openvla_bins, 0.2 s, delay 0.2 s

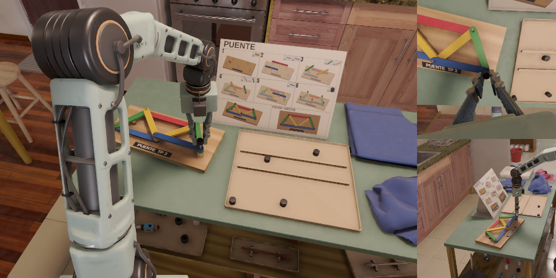R -26 -5 893, 0 69 72, 100 -6 6, 18. Base. Camera 748, 0 -69 -72

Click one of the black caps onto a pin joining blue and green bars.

129 132 132 128 128 128 0 128 128 128
